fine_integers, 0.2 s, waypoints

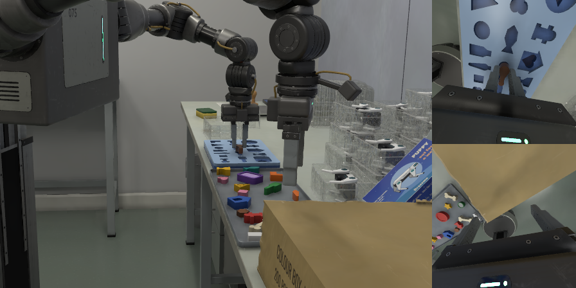R 582 -206 204, 0 0 -100, 0 -100 0, 110. L 347 608 52, 0 0 -100, 94 33 0, 21. Camera 656 -1138 452, -21 95 -22, 98 22 2
58179,-20628,20396,31413,-7,-3,11000,34729,60846,5227,18195,25557,5,2058

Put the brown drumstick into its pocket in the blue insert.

58186,-20641,20388,31415,-27,-5,11000,34703,60739,5144,18199,25555,2,0
